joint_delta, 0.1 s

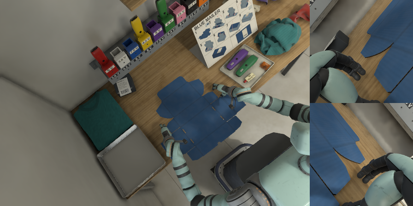R joints 24 15 -27 101 19 -71 47, 530 -89 20, 26 6 -97, 94 21 26, 47, tips 13 10 105, 17 70 106, 4 70 105. L joints 13 31 -5 102 42 -62 25, 529 304 20, 25 -3 -97, -96 12 -26, 48, tips 13 -10 104, 18 -70 105, 4 -70 105. Torso joints 259. Base. Camera 200 321 1268, 38 -5 -92, -57 -80 -19

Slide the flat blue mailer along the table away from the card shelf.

R477496502534495476508510t500490500i500500500m500501500 L481506501531508490505509t500508500i500500500m500500500 B500500500
